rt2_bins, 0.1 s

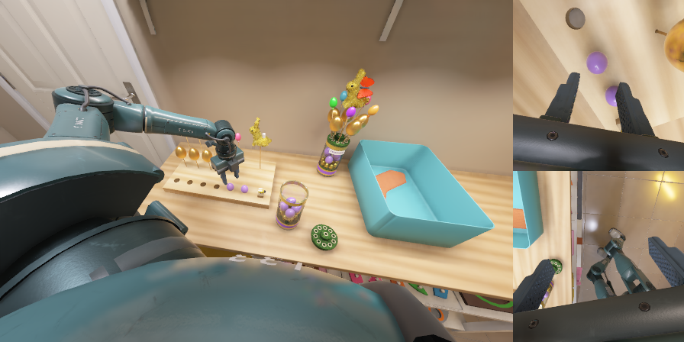R 409 -377 485, -1 0 -100, -70 -72 1, 110. L 390 399 102, 0 0 -100, 97 -24 0, 43. Base. Head 37 46. Camera 93 49 604, 56 42 -72, 60 -80 0

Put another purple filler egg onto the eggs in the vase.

0 128 128 128 128 128 128 0 128 131 125 128 128 126 155 128 128 128 128 128
